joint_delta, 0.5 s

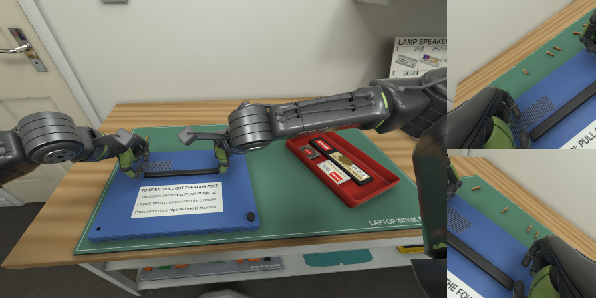R joints 107 32 -100 123 63 -75 95, 439 -38 835, 1 11 -99, 100 6 1, 13, tips 17 27 106, 17 67 108, 6 43 74, -10 41 65, -21 40 59. L joints 84 59 -75 126 66 -72 61, 449 163 836, -1 -15 -99, -98 19 -2, 13, tips 18 -27 106, 17 -67 108, 6 -44 74, -10 -41 65, -22 -40 59. Torso joints 229. Base. Head -7 43. Camera 103 -9 1204, 73 -9 -68, -12 -99 0

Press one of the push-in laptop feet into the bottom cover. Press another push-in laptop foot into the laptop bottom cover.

R497597484386618680030499t500499501i500501500m500500500r500500500l500499501 L505484509294679567014499t500501500i500500500m500500500r500500499l501501500 B500500500
